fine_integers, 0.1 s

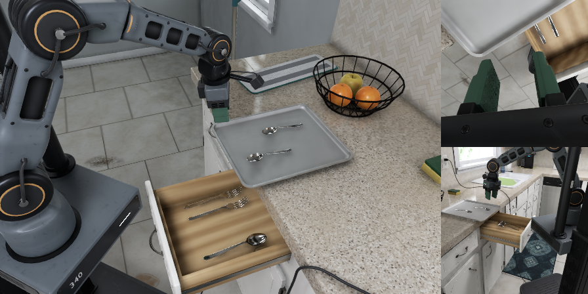R 303 424 1054, 11 8 -99, 39 -92 -3, 40. Camera 599 -234 1594, -30 67 -68, 91 42 1
30297,42407,105398,-30216,-6121,-1909,3995

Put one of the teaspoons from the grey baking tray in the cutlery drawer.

34229,42330,102473,-29311,-8534,-2728,3995
